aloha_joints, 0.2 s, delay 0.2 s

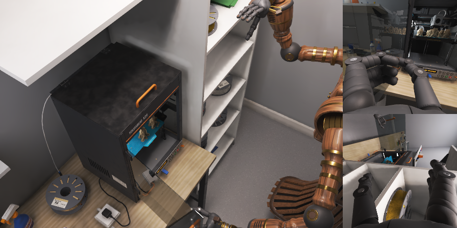R joints 74 -14 87 61 -110 -19, 578 73 751, 11 90 -41, 6 41 91, 126, tips 0 -75 145, 23 74 147, 0 74 147, -23 74 147. L joints -39 66 72 66 53 101, 441 731 255, 97 19 13, 19 -98 1, 0, tips 0 1 145, 23 -11 108, 0 -11 108, -23 -11 108. Torso joints 826. Camera 140 1212 1611, 39 -51 -77, -82 -57 -3
[-0.675, 1.149, 1.255, 1.149, 0.922, 1.770, 0.00, 0.000, 0.001, 0.145, 0.023, -0.011, 0.108, 0.000, -0.011, 0.108, -0.023, -0.011, 0.108, 1.298, -0.244, 1.513, 1.072, -1.921, -0.331, 1.00, 0.000, -0.075, 0.145, 0.023, 0.074, 0.147, 0.000, 0.074, 0.147, -0.023, 0.074, 0.147, 0.826]

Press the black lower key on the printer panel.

[-0.719, 1.149, 1.351, 1.185, 0.927, 1.645, 0.00, 0.000, 0.001, 0.144, 0.023, -0.011, 0.108, 0.000, -0.012, 0.108, -0.023, -0.011, 0.108, 1.299, -0.244, 1.512, 1.071, -1.921, -0.332, 1.00, 0.000, -0.075, 0.145, 0.023, 0.074, 0.147, 0.000, 0.074, 0.147, -0.023, 0.074, 0.147, 0.826]
